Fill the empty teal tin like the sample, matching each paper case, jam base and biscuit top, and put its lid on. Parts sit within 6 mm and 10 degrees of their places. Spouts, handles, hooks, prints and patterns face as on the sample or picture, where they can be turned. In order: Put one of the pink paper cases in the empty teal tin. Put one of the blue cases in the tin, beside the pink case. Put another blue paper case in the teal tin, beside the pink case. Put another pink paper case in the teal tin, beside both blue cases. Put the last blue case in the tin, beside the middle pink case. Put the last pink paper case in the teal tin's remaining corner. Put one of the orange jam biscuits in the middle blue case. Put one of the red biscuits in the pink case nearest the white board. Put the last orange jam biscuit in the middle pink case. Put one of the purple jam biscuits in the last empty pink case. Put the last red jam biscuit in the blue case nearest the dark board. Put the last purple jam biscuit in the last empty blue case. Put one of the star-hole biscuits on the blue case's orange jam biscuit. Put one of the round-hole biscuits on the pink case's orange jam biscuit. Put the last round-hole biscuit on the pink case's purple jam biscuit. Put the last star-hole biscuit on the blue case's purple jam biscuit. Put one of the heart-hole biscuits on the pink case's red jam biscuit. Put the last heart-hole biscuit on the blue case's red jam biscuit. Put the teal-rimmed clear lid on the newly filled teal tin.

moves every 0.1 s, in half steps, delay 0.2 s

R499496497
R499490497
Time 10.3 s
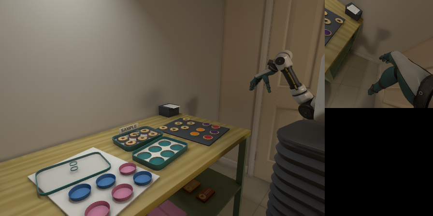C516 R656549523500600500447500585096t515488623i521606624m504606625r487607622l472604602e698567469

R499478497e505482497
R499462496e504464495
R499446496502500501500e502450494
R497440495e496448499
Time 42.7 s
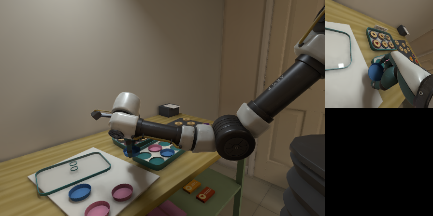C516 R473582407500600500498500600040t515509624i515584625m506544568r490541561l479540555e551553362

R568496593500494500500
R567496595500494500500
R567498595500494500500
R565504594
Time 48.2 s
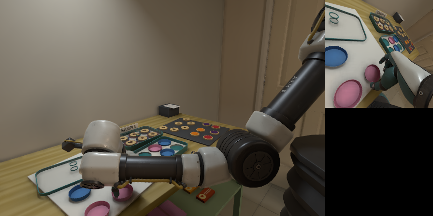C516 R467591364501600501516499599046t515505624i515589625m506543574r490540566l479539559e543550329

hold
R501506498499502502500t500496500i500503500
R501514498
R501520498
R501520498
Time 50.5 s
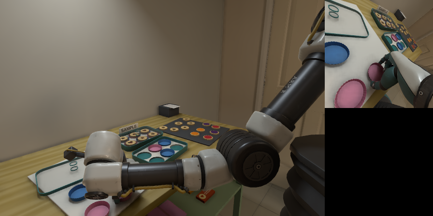C516 R467597364500600500517500599041t515508624i515583626m506543571r490540563l479539557e543550329

Ri500495500
R501494498
R501478498
R504460501
R513442513500498500500
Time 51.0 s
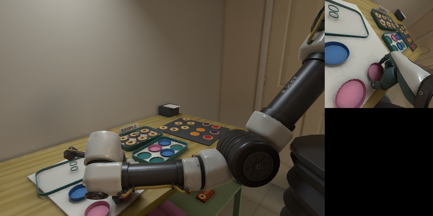C516 R467597364500600500517500599040t515508624i515583626m506543569r490541561l478540556e543550329

R524434529500496500500
R540444556500494500500
R556464578500492500500
R562480591500490500500
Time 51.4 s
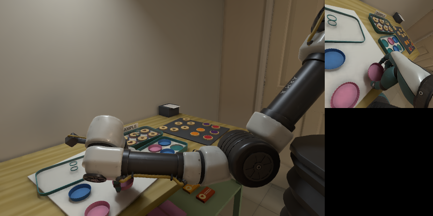C516 R470585368499600500515500599040t515508624i515583626m506543569r490541561l478540556e546552333

R563490593500490500500
R563496593501492498500
R564496591501492498500
R562496591500490500500
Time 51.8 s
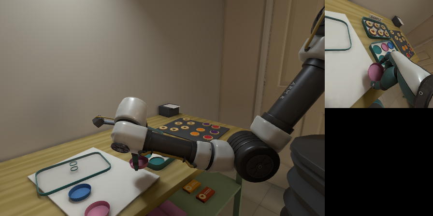C516 R482582387500600499508501600040t515508624i515583626m506543569r490541561l478540556e557559349

R564496591502490501500
R564496591502490501500
R563496593500490500500
R564498591500490500500
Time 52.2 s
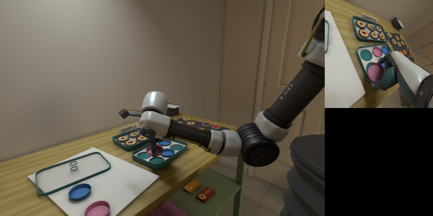C516 R495582407500600500501500600040t515508624i515583626m506543569r490541561l478540556e573559370

R564500591500492500500
R561506588500492500500
R555512582500492500500
R543524561500492500500
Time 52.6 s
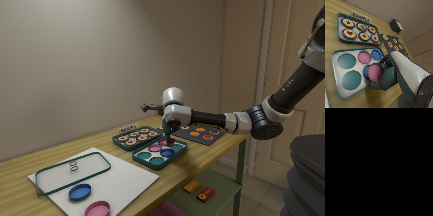C516 R508583426500600500495500600040t515508624i515583626m506543569r490541561l478540556e592546396

R526532536
R511524517
R501512503
hold
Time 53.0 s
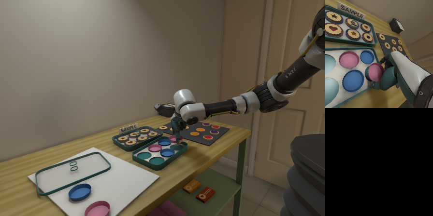C516 R516589438500600499490501600040t515508624i515583626m506543569r490541561l478540556e600535405

hold
hold
hold
hold
R498498499
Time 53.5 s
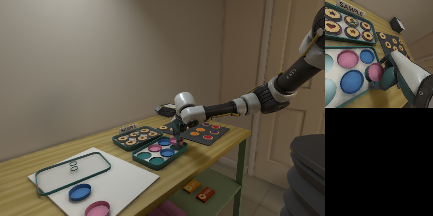C516 R516590438500600499490501600040t515508624i515583626m506543569r490541561l478540556e600536404

R496498499
hold
R499496497
hold
hold
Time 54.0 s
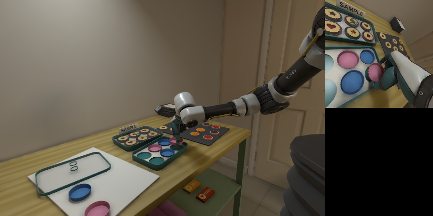C516 R516590438500600499490501600040t515508624i515583626m506543569r490541561l478540556e599537404

R501508498
R501518498
R503526499
R503526499
R500520500
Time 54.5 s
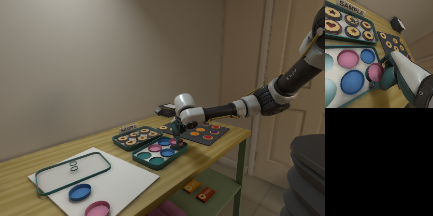C516 R516593438500600499490501600040t515508624i515583626m506543569r490541561l478540556e599540402

R499514497
hold
hold
R501498498
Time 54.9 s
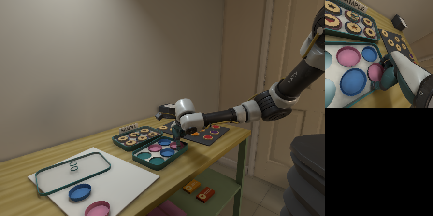C516 R516597438500600499490501600040t515508624i515583626m506543569r490541561l478540556e599543399

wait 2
Rt500502500i500498500
R499492497t500499500i500499500
R499478497t500498500i500502500
R497462497t500496500i500504500
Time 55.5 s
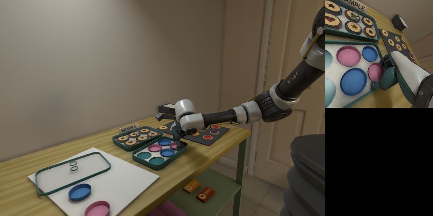C516 R516597438500600500490500600041t515507624i515583626m506543569r490541561l478540556e599542399

R487446487501496498500t500494500i500508500m500500501r500500501l500500501
R473438474501492498500t500496500m500500503r500500502l500500502
R448446453500486500500m500500504l501499503
R429464436500480500500m500500504r500500502
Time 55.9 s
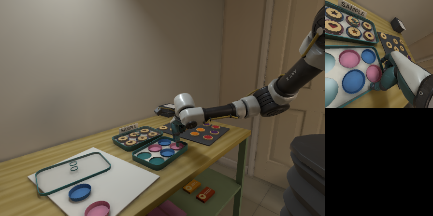C516 R513588436500600500488500599050t515502624i515591626m506543570r490541562l478540556e598538403

R418480426500478500500r500500502l500500501
R414490424500478500500r500500502l500500501
R414498424500478500500m500500501
R416498425502476501500
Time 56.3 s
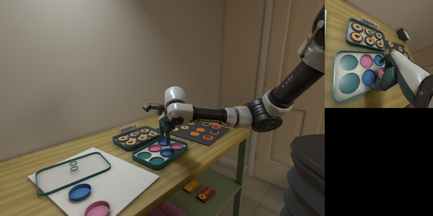C516 R498583422500600499473501596051t515502624i515592626m506543574r490541565l479539559e583552387

R418498426502476501500
R419498426500476500500r500499501
R418498424500478500500
R418496424499478502500
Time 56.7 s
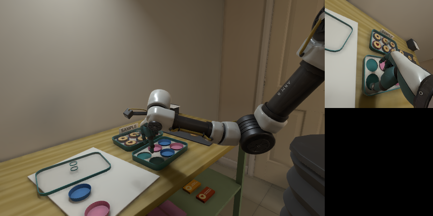C516 R480583407501600500457501591051t515502624i515592626m506543574r490541566l479539559e566558368

R418496424499478502500
R419496426499478502500
R419498426502476501500
R419496426502476501500
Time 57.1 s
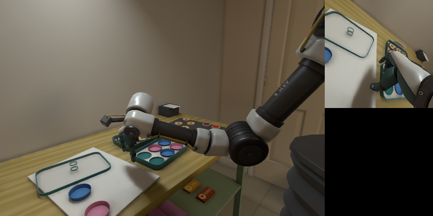C516 R463583392501600499444501583051t515502624i515592626m506543574r490540566l479539559e553556354

R420498424499478502500
R419498426499478502500
R421506427499478502500
R430516434499480502500
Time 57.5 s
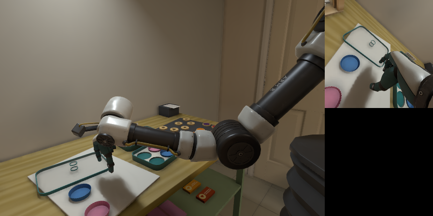C516 R446583376501600500431501572051t515502624i515592626m506543574r490540566l479539559e540549343

R450528449499484502500
R470534469499490502500
R489526488
R497512497
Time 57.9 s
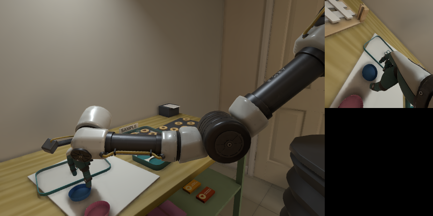C516 R434589366501600500423501563051t515502624i515592626m506543574r490540566l479539559e533541338

hold
hold
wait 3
R505496497
R507496498
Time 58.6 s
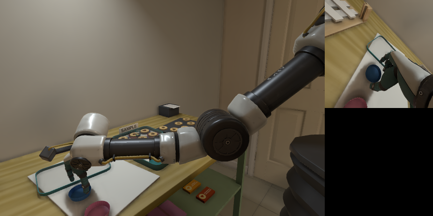C516 R433591365500600500423500563051t515502624i515592626m506543574r490540566l479539559e532541338

hold
R503496499
hold
hold
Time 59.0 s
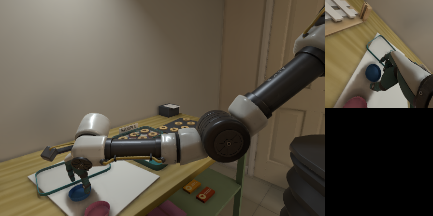C516 R434591365500600500423500563051t515502624i515592626m506543574r490540566l479539559e533541338

R501504498
R500514500
R502520501
R503520499
R503516499503500499500
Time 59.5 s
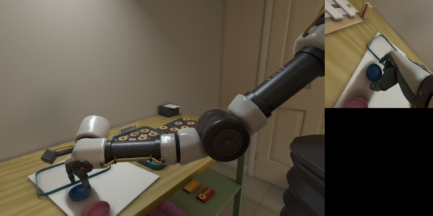C516 R434594366500600500423500563051t515502624i515592626m506543574r490540566l479539559e532541338

R501508498
hold
R503498497
hold
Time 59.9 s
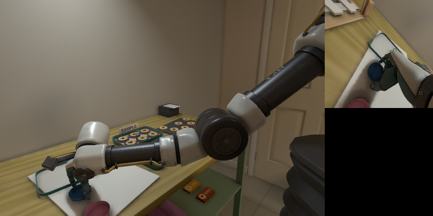C516 R433597366501600501423500563051t515502624i515592626m506543574r490540566l479539559e532540338

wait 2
R501496498t500506500i500491500
hold
Ri500496500
Rt500505500i500498500
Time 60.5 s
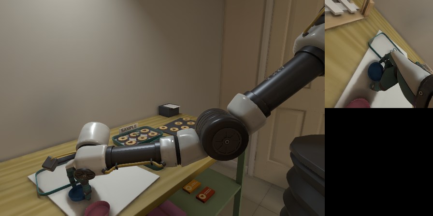C516 R434597366501600501423500563045t515505624i515587626m506543574r490540566l479539559e532540338

Rt500504500i500497500m500500499r500500499
Ri501495500m500500497r500500497l500500498
Rt500503500i501494500
R503496499m500500497r500500497l500500497
Rt500504500m500500497
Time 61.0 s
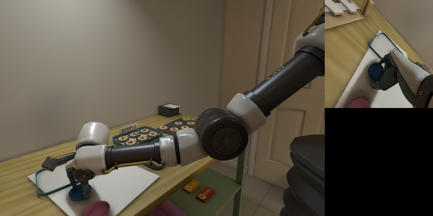C516 R434597366501600501423500563041t515508624i515584626m506543572r490540565l479539558e532540338

Rr500501498l500501498
hold
R503494499
R503480499
R504462499
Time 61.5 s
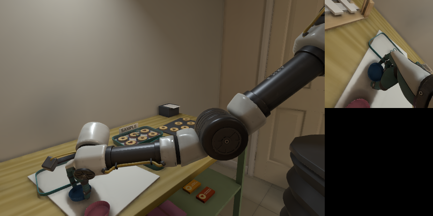C516 R434597366501600501423500563041t515508624i515583626m506543569r490541561l478540555e532540338

R512444508499496502500
R522436522500490500500
R541444548500480500500t502504501i500496500m500500499r499501499
R558460566500472500500
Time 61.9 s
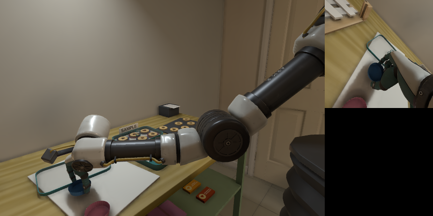C516 R435589367500600500422500562041t515508624i515583626m506543569r490541561l478540555e535543340

R567478578500468500500
R568486580500468500500
R568494580500468500500t500505500
R570496581498466499500
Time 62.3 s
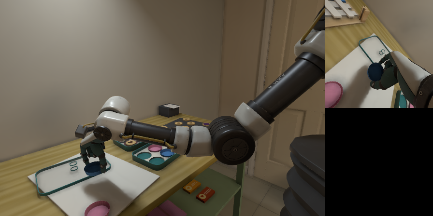C516 R446583381500600501411499545041t516507625i515583626m506543568r490542561l478540555e546551354

R570496581498466499500
R569496578500466500500
R569496578500466500500
R569498578498466499500
